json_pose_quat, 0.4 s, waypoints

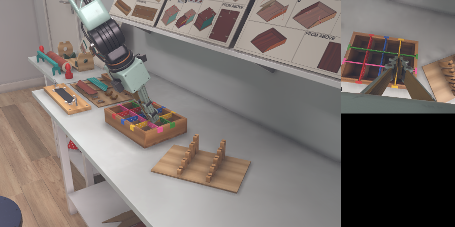R 678 -525 70, 45 5 -89, 10 -100 0, 3. Camera 122 -1495 584, 50 76 -41, 84 -55 -1
{"arm": {"position": [0.678, -0.525, 0.070], "rotation": [0.012, -0.971, -0.047, -0.233], "gripper": 0.003}}

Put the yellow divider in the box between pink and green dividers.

{"arm": {"position": [0.678, -0.525, 0.068], "rotation": [0.012, -0.971, -0.047, -0.232], "gripper": 0.013}}
